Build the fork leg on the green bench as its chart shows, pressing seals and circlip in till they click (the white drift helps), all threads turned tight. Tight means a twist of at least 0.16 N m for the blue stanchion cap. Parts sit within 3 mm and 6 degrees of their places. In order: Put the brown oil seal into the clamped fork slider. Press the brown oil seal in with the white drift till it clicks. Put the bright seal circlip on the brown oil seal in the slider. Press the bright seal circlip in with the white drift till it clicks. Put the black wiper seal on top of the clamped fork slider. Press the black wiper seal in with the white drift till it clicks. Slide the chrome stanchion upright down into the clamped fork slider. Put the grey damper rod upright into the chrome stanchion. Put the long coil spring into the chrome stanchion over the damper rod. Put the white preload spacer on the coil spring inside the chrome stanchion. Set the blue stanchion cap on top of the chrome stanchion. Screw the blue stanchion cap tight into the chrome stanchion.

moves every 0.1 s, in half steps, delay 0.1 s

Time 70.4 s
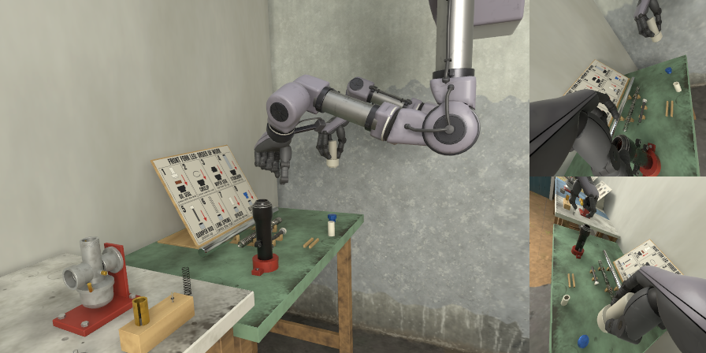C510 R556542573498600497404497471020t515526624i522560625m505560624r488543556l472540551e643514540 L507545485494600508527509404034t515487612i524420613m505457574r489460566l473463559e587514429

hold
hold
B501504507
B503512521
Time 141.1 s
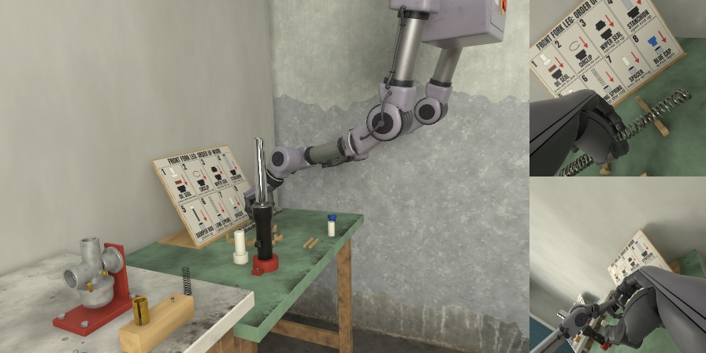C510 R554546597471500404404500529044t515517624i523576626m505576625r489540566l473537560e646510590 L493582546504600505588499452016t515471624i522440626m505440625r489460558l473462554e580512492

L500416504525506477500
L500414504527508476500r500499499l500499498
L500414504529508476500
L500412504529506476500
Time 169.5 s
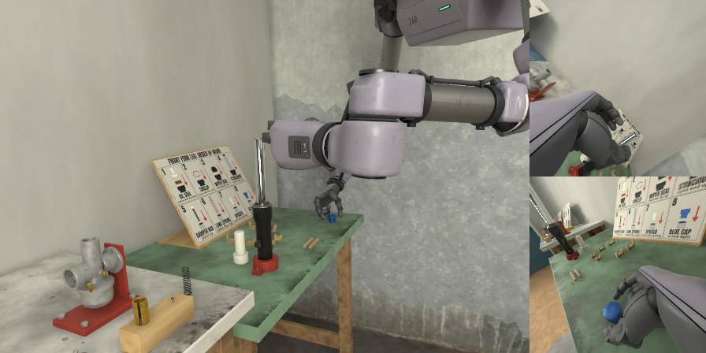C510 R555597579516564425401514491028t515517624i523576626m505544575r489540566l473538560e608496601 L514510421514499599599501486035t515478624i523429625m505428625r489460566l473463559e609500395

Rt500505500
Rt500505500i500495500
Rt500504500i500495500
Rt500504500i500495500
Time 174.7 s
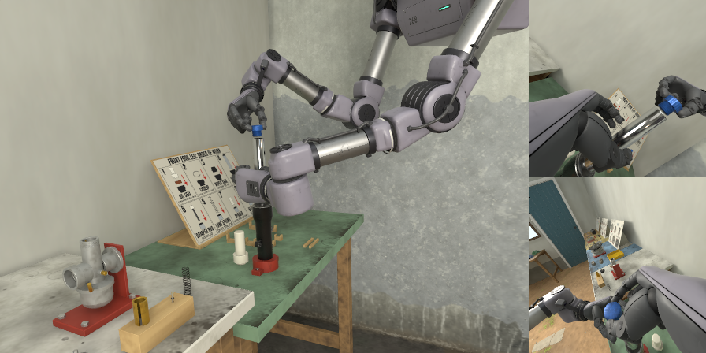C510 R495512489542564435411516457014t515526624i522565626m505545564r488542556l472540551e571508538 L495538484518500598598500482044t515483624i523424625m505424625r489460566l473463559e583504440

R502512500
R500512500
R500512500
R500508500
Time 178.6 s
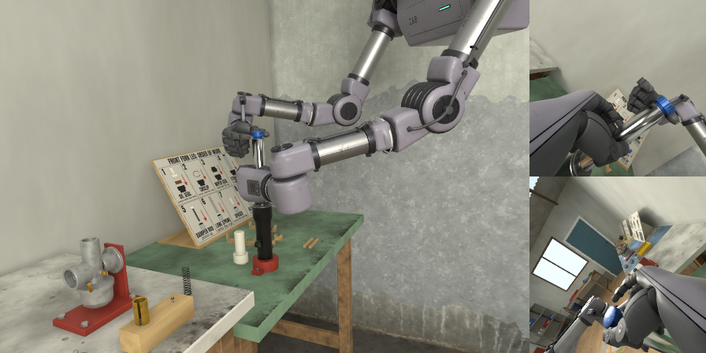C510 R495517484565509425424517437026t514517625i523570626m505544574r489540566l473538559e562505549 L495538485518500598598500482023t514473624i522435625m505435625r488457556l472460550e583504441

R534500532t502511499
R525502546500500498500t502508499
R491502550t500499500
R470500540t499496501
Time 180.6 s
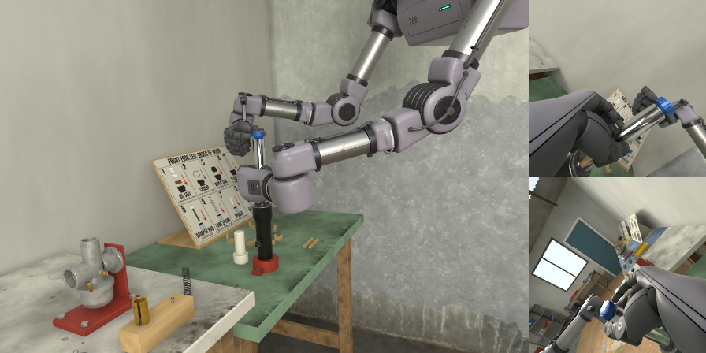C510 R491517491565509425424518437018t515523624i522567625m505544574r489540566l473538559e559503554 L495538486517500599599500483023t514473624i522435625m505435625r488457556l472460550e584504442

R507498450i500503501
R530500460t501504500
R529500476t502511500
R526498507t503513500
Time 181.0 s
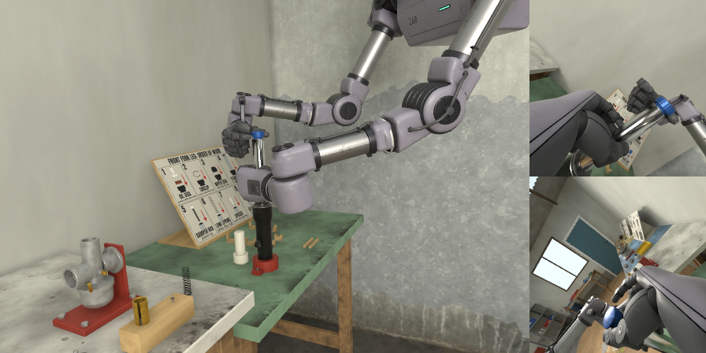C510 R495517484565509425425518437026t514516625i523570626m505544574r489540566l473538559e562505549 L495538485517500599599500483023t514473624i522435625m505435626r488457556l472460550e583504441

R534500534t502511500
R525502548
R491502552t500499500
R470500540t499497500
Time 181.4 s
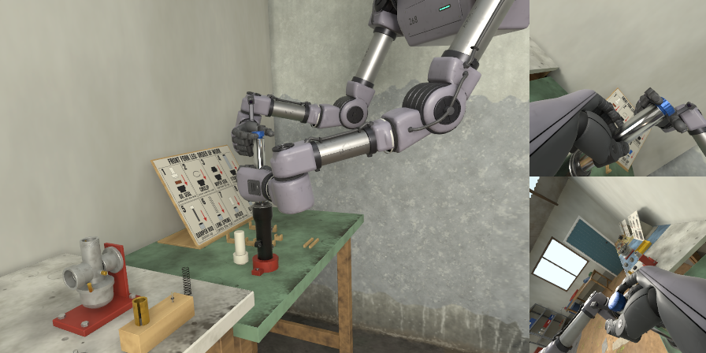C510 R498517491565509425424518437021t516526625i523580627m505544574r489540566l473538559e566506557 L495538486517500599599500483023t514473624i522435625m505435626r488457556l472460550e584504442

R475500519t499496500i499488498
R479502487i499489498
R466500466t500499500i499492498
R475498454i500498500
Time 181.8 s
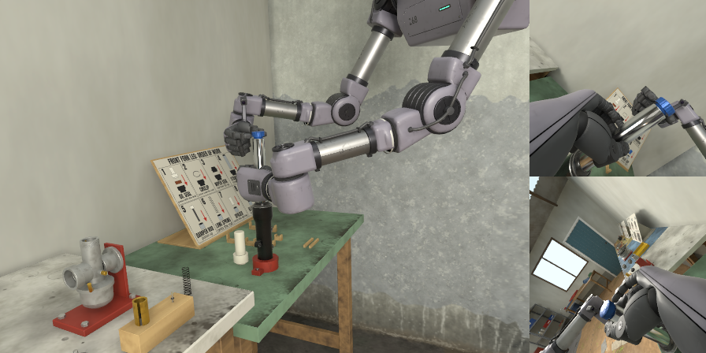C510 R492517491565509425424518437018t515522625i522567625m505544574r489540566l473538559e559503554 L495538486517500599599500483023t514473624i522435625m505435626r488457556l472460550e584504442

R507498450i500502501
R530502460i501504501
R527502478t503511499
R524498509t503513499
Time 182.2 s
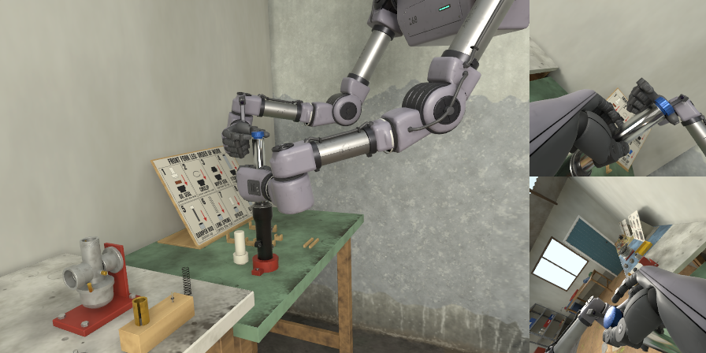C510 R494517484565509425425518437026t514516625i523570626m505544574r489540566l473538559e562505549 L495538485517500599599500483023t514473624i522435625m505435626r488457556l472460550e583504441

R534498534t503512499
R525500546
R493502552t500499500
R470502540t499496500
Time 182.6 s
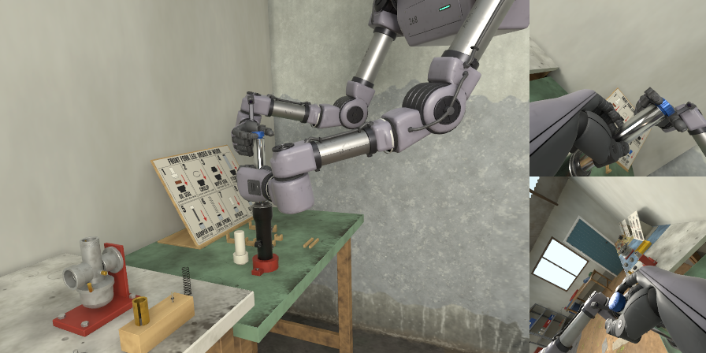C510 R498517491565509425424518437020t516527624i523580627m505544574r489540566l473538559e566506556 L495538486517500599599500483023t514473624i522435625m505435626r488457556l472460550e584504442

R473502520i499488499
R488502497i499488498
R496500492
Ri500495499
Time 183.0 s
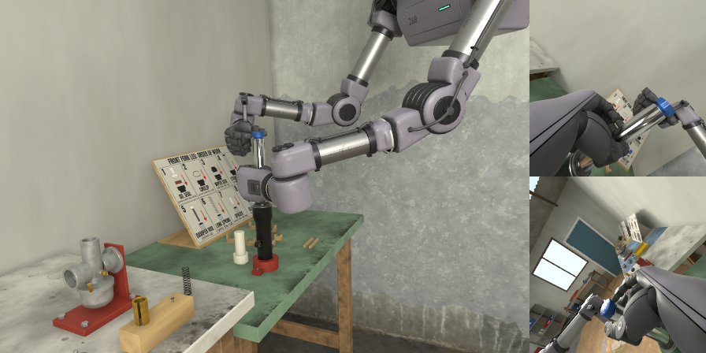C510 R494517493565509425424518437019t515523624i522569625m505544574r489540566l473538559e562505557 L495538486517500599599500483023t514473624i522435625m505435626r488457556l472460550e584504442

hold
hold
R481500481
R468500462i500498500
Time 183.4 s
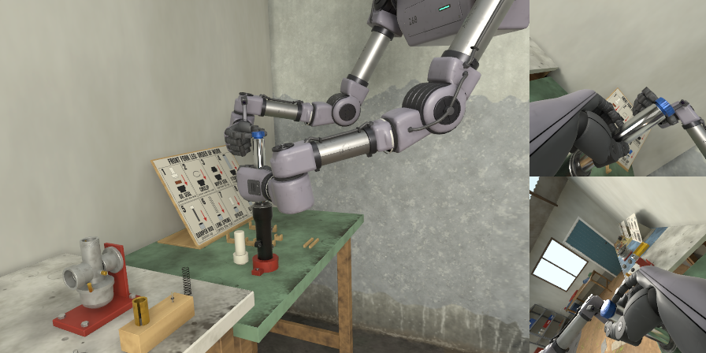C510 R493517492565509424424518437018t515523624i522567625m505544574r489540566l473538559e561504556 L495538486517500599599500483023t514473624i522435625m505435626r488457556l472460550e584504442

R487498449i500501500
R523500455t500502500i500504501
R532500470t502509500
R523500491t502513500
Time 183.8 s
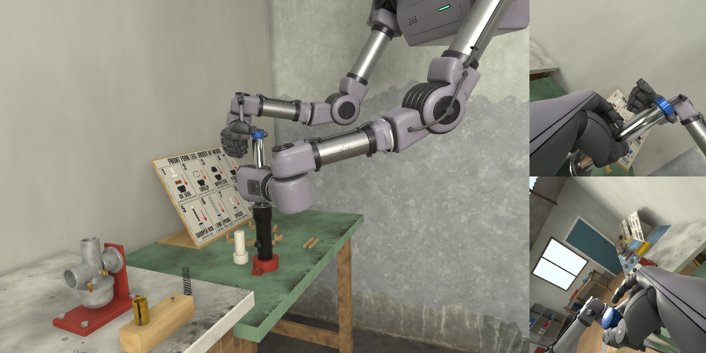C510 R494517484565509425425518437027t514515625i522569626m505544574r489540566l473538559e562505549 L495538485517500599599500483023t514473624i522435625m505435626r488457556l472460550e583504441

R527500524t502512499
R534500540t502510499
R511502551t501503500
R475500549t500497500
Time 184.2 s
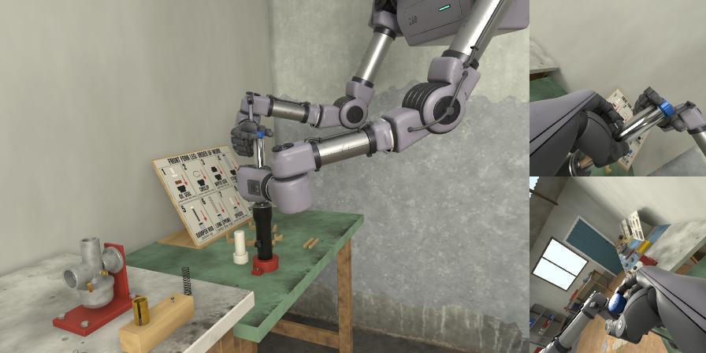C510 R499517490565509425424518437019t516527624i523579627m505544574r489540566l473538559e566507556 L495538486517500599599500483023t514473624i522435625m505435626r488457556l472460550e584504442

R468500530i499491498 Lt507460481
R480500503i499488498
R475502475i499491498
R466500460i500496499
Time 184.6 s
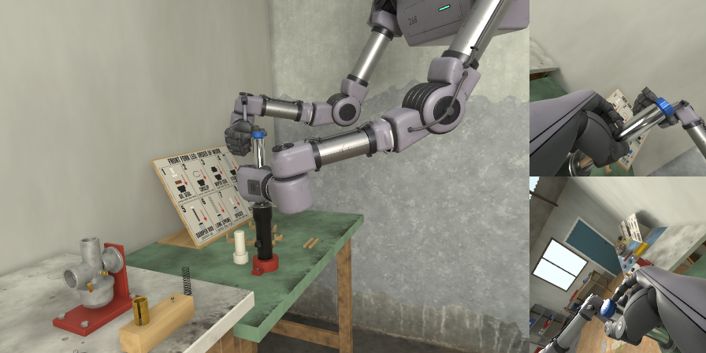C510 R493517492565509425424518437018t515523624i522568625m505544574r489540566l473538559e561504556 L495538486517500599599500483023t515473624i522435625m505435626r488457556l472460550e584504442

R487498451i500501500
R521500451i500503501
R534500468i500503501
R525500491t502513500
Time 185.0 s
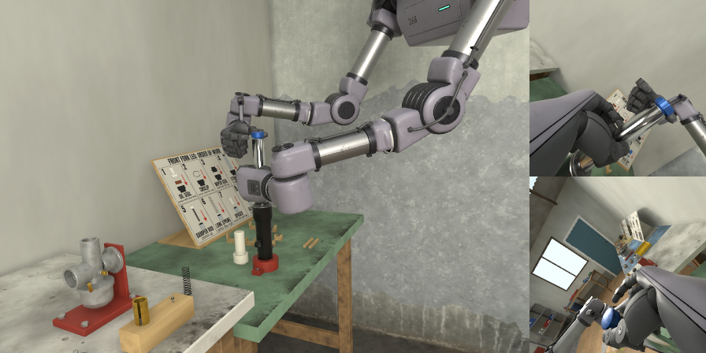C510 R494517484565509425425518437027t514515625i523570625m505544574r489540566l473538559e562505549 L495538485517500599599500483023t515473624i522435625m505435626r488457556l472460550e583504441

R527500524t502512499
R534500540t502510499
R511500551t500503500
R475500549t500497500
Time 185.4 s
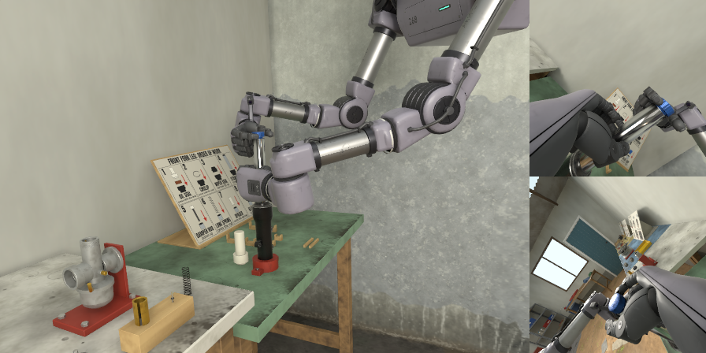C510 R499517490565509425424518437020t516527624i523579626m505544574r489540566l473538559e567507556 L495538486517500599599500483023t515473624i522435625m505435626r488457556l472460550e584504442

R468500530i499491499
R478502503i499488498
R473502474i499491499
R466500460i500496499
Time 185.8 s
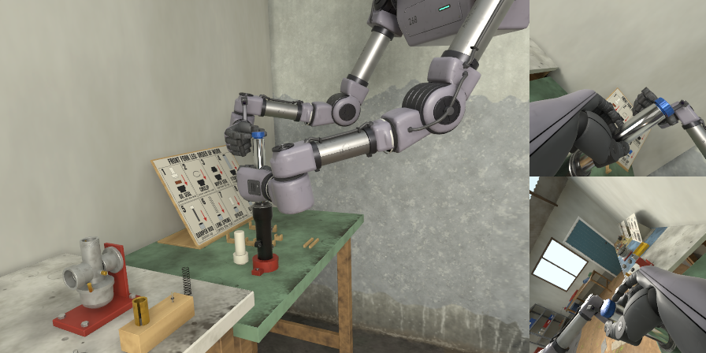C510 R493517492565509425424518437018t516523624i522568625m505544574r489540566l473538559e560504556 L495538486517500599599500483023t515473624i522435625m505435626r488457556l472460550e584504442

R489498451i500501500
R523500453t500501500i500503500
R534500468t501508500i500503501
R525500491t502513500
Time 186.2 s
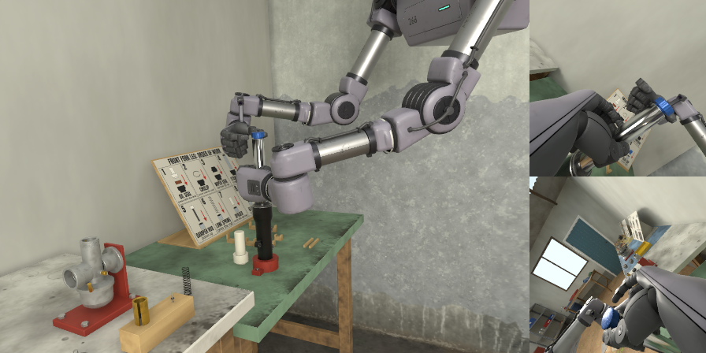C510 R494517484565509425425518437027t514514625i523570625m505544574r489540566l473538559e561505549 L495538485517500599599500483023t515473624i522435625m505435626r488457556l472460550e583504441

R527500524t502512500
R534500538t502510499
R511500549t500503500
R477500549t500498500
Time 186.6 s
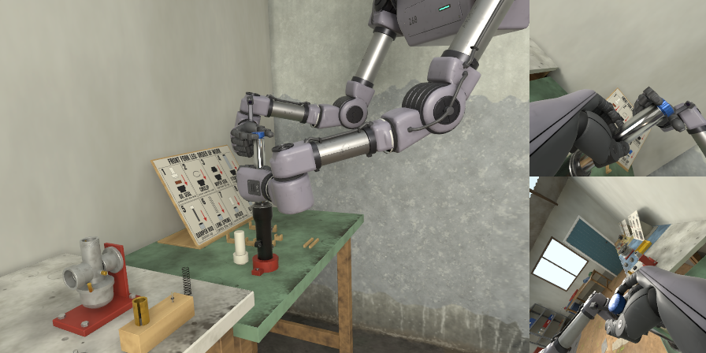C510 R499517490565509425424518437020t516527624i523579627m505544574r489540566l473538559e567507556 L495538486517500599599500483023t515473624i522435625m505435626r488457556l472460550e584504442

R468500530t499496500i499491499
R478500505i499488498
R473502474t500498500i499491498
R466500460
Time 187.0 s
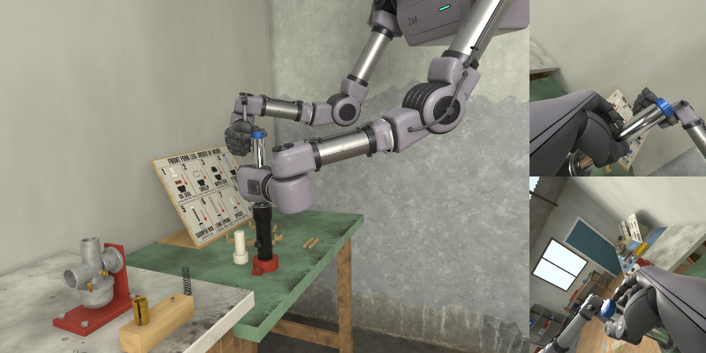C510 R493517492565509425424518437018t515523624i522568625m505544574r489540566l473538559e560504555 L495538486517500599599500483023t515473624i522435625m505435626r488457556l472460550e584504442

R489498451i500501500
R521500453i500503501
R534500466t502508499
R524500493t503513499
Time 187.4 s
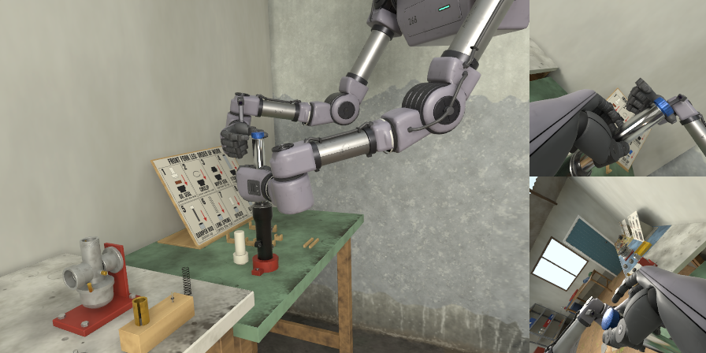C510 R494517484565509425425518437028t514514625i523570625m505544574r489540566l473538559e561505549 L495538485517500599599500483023t515473624i522435625m505435626r488457556l472460550e583504441

R527500524t502513499i500501500
R534500540t502510499
R509500549t500503500
R477500549t500497500
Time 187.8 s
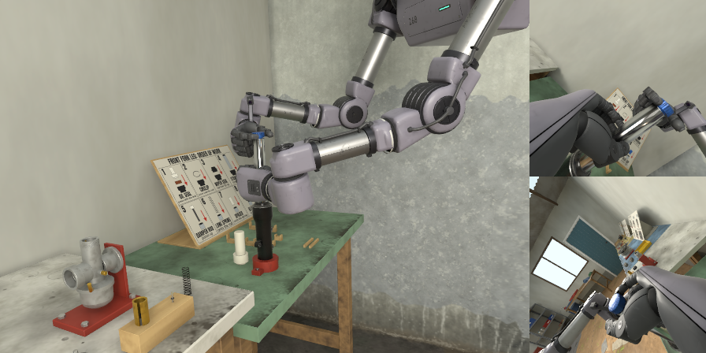C510 R499517490565509425424518437019t516527624i523579626m505544574r489540566l473538559e566507556 L495538486517500599599500483023t515473624i522435625m505435626r488457556l472460550e584504442

R468500530t499496501i499491499
R478502505i499488499
R473502474i499491499
R466500458t500499500i500496500
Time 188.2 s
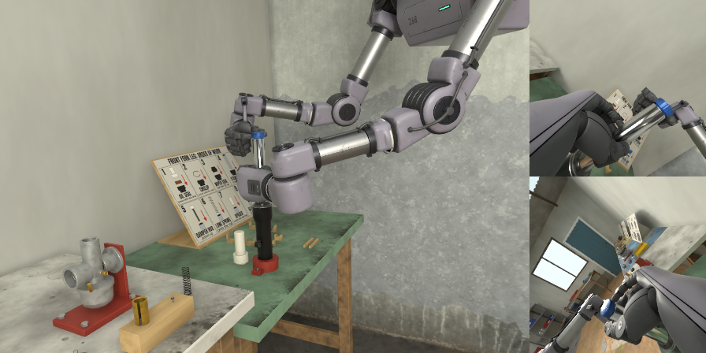C510 R493518492565509425424518437018t515523625i522568625m505544574r489540566l473538559e560504555 L495538486517500599599500483023t515473624i522435625m505435626r488457556l472460550e584504442

R489498451i500501500
R523500453i500503500
R534500468t502508499i500503500
R525498491t503513499
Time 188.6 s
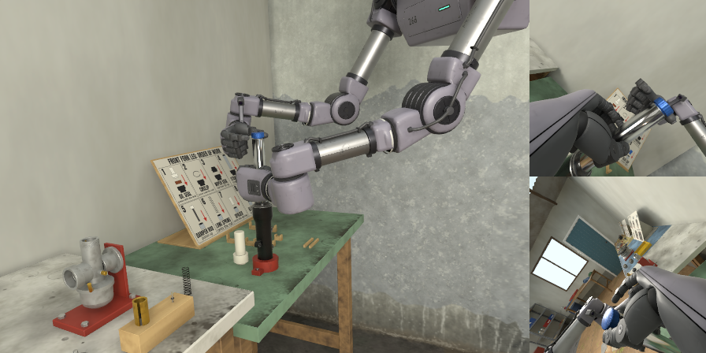C510 R494517484565509425425518437027t513515625i523570625m505544574r489540566l473538559e562505549 L495538485517500599599500483023t515473624i522435625m505435626r488457556l472460550e583504441

R527498524t502512499
R534500540t502510499
R509502551t501503500
R475500549t500498500
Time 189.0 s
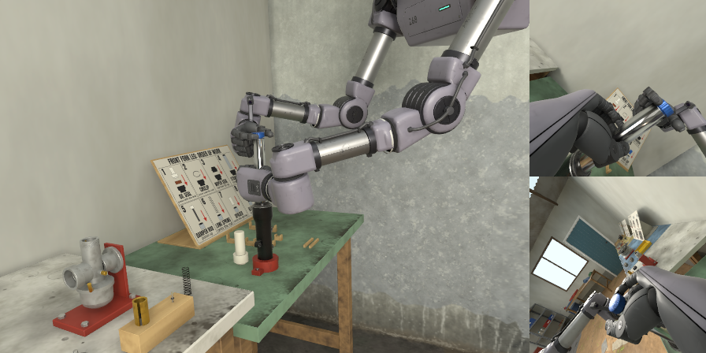C510 R499517490565509425424518437020t516527624i523579626m505544574r489540566l473538559e566507556 L495538486517500599599500483023t515473624i522435625m505435626r488457556l472460550e584504442

R468502530t499496501i499491499
R482502507i499488499
R494500492i499492499
Rt500499500
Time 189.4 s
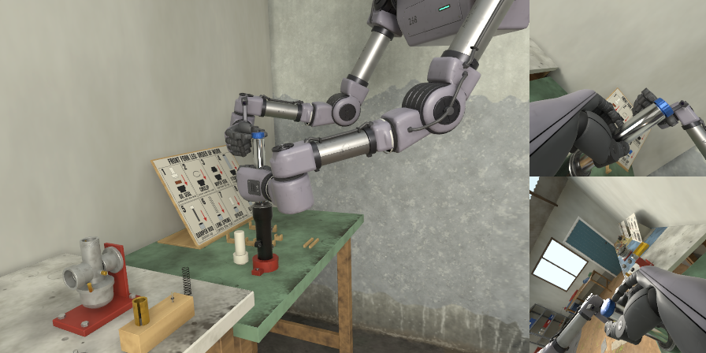C510 R494517493565509425424518437019t515523625i522569626m505544574r489540566l473538559e562504557 L495538486517500599599500483023t515473624i522435625m505435626r488457556l472460550e584504442

hold
hold
R481500481
R468500462i500499500
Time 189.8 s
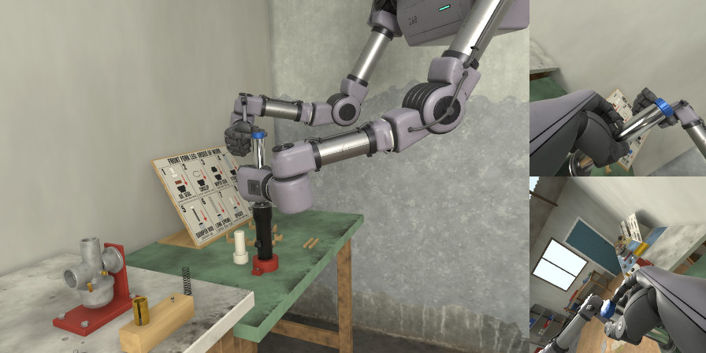C510 R493518492565509424424518437018t515522625i522567625m505544574r489540566l473538559e561504556 L495538486517500599599500483023t515473624i522435625m505435626r488457556l472460550e584504442

R487498449i500502500
R521500453i500503501
R532500468t502509499i500503500
R524500493t503514499
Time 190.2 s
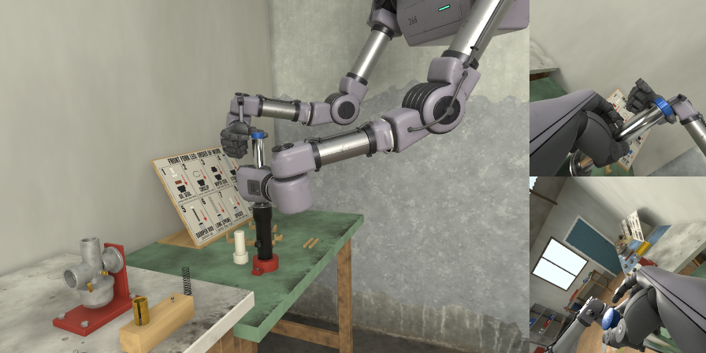C510 R494517484565509425425518437028t513514625i523570626m505544574r489540566l473538559e561505549 L495538485517500599599500483023t515473624i522435625m505435626r488457556l472460550e583504441

R527500524t503513499i500501500
R534500540t502510499
R511500551t500503499
R477500549t499498500
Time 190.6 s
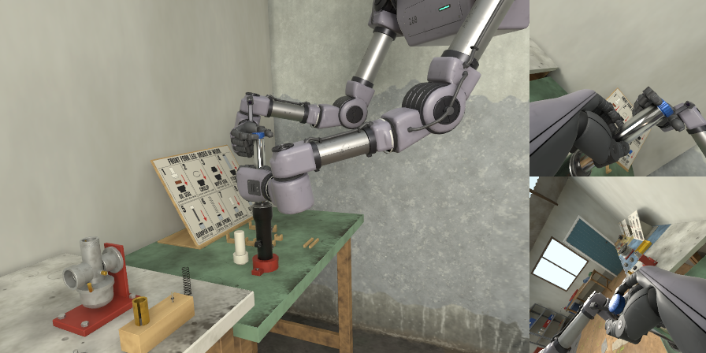C510 R499517490565509425424518437020t516527624i523579627m505544574r489540566l473538559e566507556 L495538486517500599599500483023t515473624i522435625m505435626r488457556l472460550e584504442

R468500530t499496501i499491499
R480502503i499488498
R473502474i499491498
R466500460t500499500
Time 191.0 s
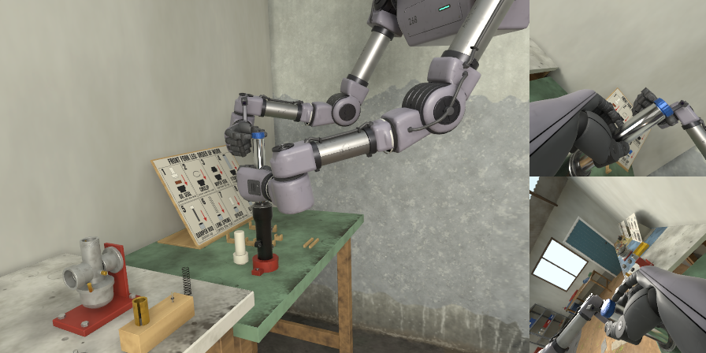C510 R493518492565509425424518437018t515523625i522568625m505544574r489540566l473538559e560504555 L495538486517500599599500483023t515473624i522435625m505435626r488457556l472460550e584504442

R489498451i500501501
R523500453i500503501
R532500468t502508500i500503501
R523498491t503513499
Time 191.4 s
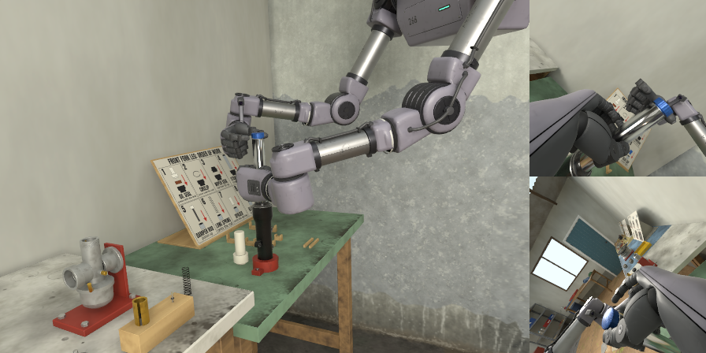C510 R494518484565509425425518437027t513514625i522570626m505544574r489540566l473538559e561505549 L495538485517500599599500483023t515473624i522435625m505435626r488457556l472460550e583504441

R527498524t503512499i500501500
R534500540t502510499
R511502549t500503500
R477500549t499498500
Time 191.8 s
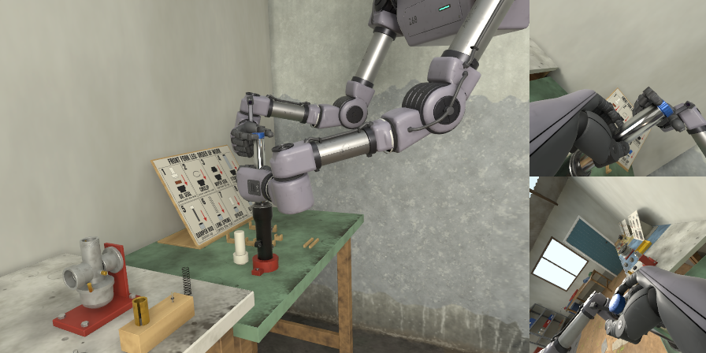C510 R499517490565509425424518437020t516527624i523578627m505544574r489540566l473538559e566507555 L495538486517500599599500483023t515473624i522435625m505435626r488457556l472460550e584504442

R468502530t499496500i499491499 Lt506461482
R478502505i499488498
R473502474i499491498
R466500460i500495499
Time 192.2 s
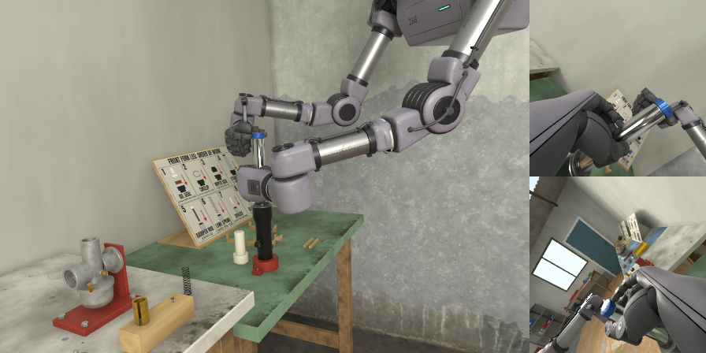C510 R493518492565509425424518437018t515523624i522568625m505544574r489540566l473538559e560504555 L495538486517500599599500483023t515473624i522435625m505435626r488457556l472460550e584504442

R489498451i500501500
R523500453i500503501
R532500466t502508500
R523498491t503513500i500502501
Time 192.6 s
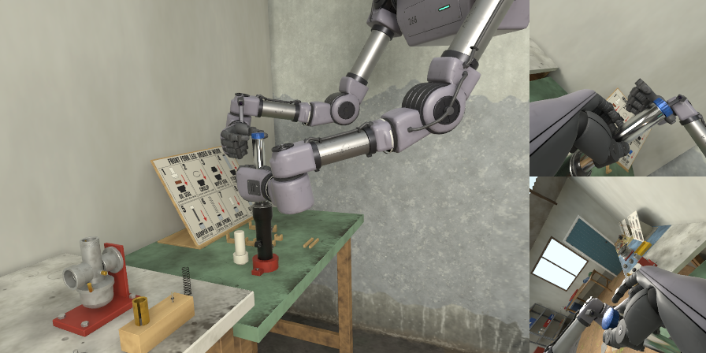C510 R494518484565509425425518437028t513514625i522569625m505544574r489540566l473538559e561505549 L495538485517500599599500483023t515473624i522435625m505435626r488457556l472460550e583504441

R527498524t503513499
R534500540t502510499
R511502549t501503500
R477500549t500497500
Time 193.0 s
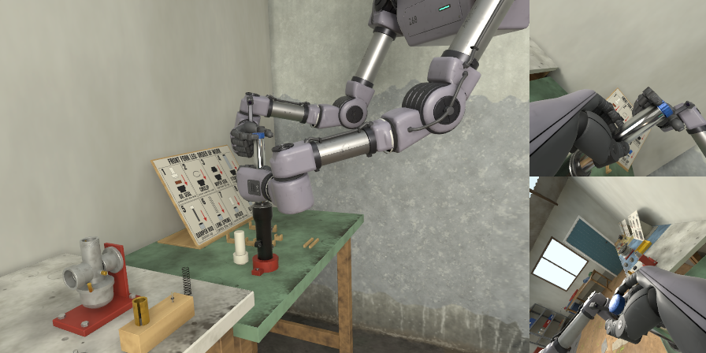C510 R499517490565509425424518437019t516527624i523578627m505544574r489540566l473538559e566507555 L495538486517500599599500483023t515473624i522435625m505435626r488457556l472460550e584504442

R468502530t499496500i499491498
R478502505i499488498
R473502474i499492498
R466500460i500498500
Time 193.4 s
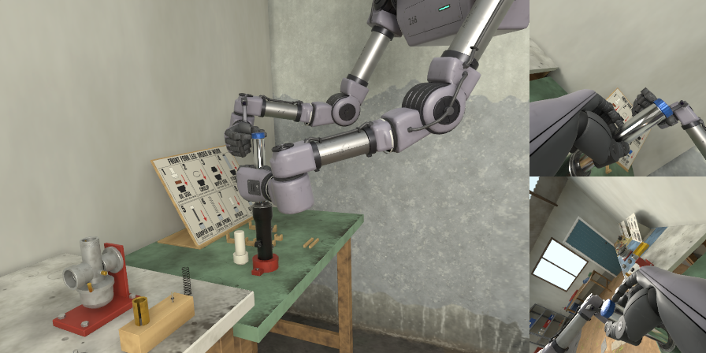C510 R492518492565509425424518437018t515523624i522568625m505544574r489540566l473538559e560504555 L495538486517500599599500483023t515473624i522435625m505435626r488457556l472460550e584504442

R491498453i500502501
R523500453
R534500466t502507500
R525498489t503512500
